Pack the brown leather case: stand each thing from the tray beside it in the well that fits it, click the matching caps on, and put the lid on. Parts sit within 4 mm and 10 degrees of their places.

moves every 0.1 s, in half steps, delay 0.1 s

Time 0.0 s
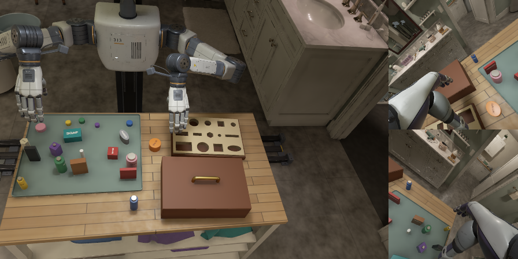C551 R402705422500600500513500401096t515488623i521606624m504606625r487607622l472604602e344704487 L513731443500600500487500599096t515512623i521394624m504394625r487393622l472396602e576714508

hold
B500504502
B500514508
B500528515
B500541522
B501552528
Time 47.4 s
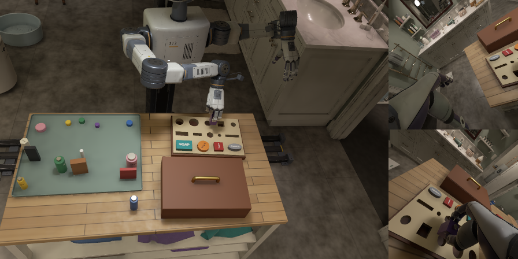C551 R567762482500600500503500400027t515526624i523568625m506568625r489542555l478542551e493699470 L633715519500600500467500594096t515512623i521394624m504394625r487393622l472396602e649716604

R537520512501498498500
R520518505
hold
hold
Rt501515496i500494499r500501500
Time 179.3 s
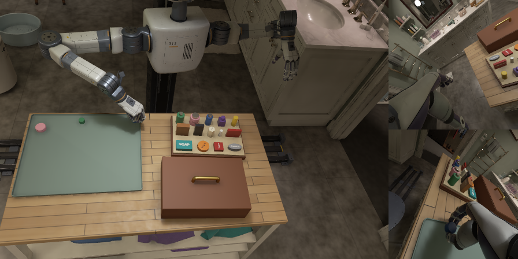C551 R475774476500600500598500479022t515529624i524566625m506566625r491540558l479539553e380721519 L633715519500600500467500594096t515512623i521394624m504394625r487393622l472396602e649716604

R599448489500510500500
R598450493500510500500t501518494r500502499l500501499e565470396
R598448496500512500500e574460401
R601450499500512500500e583458405
R601454504500512500500e590458413
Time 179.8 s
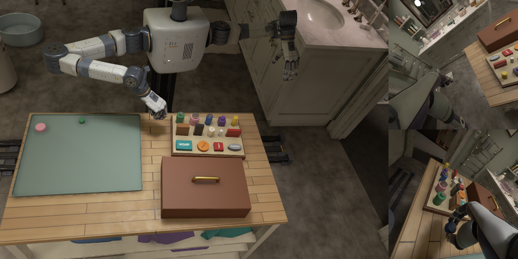C551 R500760473500600500595500470022t515529624i524566625m506566625r490542557l478541552e395714492 L633715519500600500467500594096t515512623i521394624m504394625r487393622l472396602e649716604

R606466508501512498500i498491497r500501499l500501499e603460420
R608480512501512498500e608464427
R611490515498512499500e621468433
R609494519498512499500e624472444
R608500525500512500500e626478454
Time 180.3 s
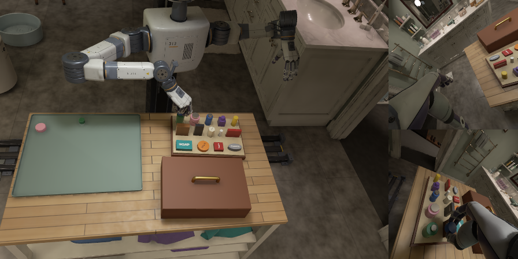C551 R526753475500600500592501460022t515529624i524566625m506566625r490543556l478542551e422705472 L633715519500600500467500594096t515512623i521394624m504394625r487393622l472396602e649716604

R605504528501512498500e624480466
R599508530499510497500e621482478
R589510529498510499500
R570518526500508500500
R551524519
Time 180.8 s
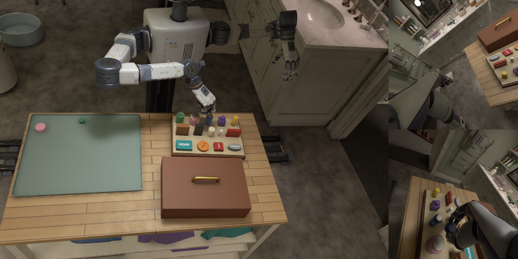C551 R552754482500600500588500452022t515529624i524566625m506566625r490543556l478542551e452699464 L633715519500600500467500594096t515512623i521394624m504394625r487393622l472396602e649716604

R528526512499502497500
R511520505499502497500
R502510501
hold
hold
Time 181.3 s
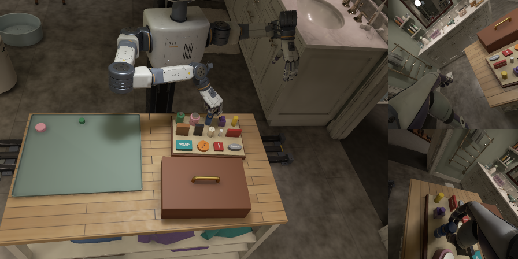C551 R559759485501600500586500449022t515529624i524566625m506566625r490543556l478542551e462702463 L633715519500600500467500594096t515512623i521394624m504394625r487393622l472396602e649716604

R501504503498500499500
R502506505495500497500
R500510504
R499512502
R500518500
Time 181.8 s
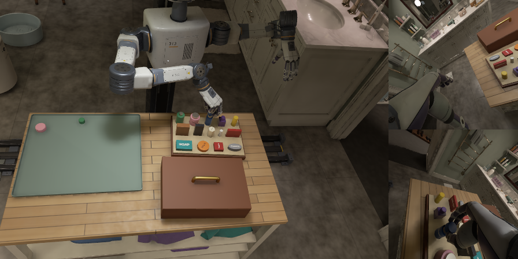C551 R560761485502600498586497449022t515529624i524566625m506566625r490543556l478542551e462703463 L633715519500600500467500594096t515512623i521394624m504394625r487393622l472396602e649716604

R500522500
R500524500
R500522500
R500518500
R500518500
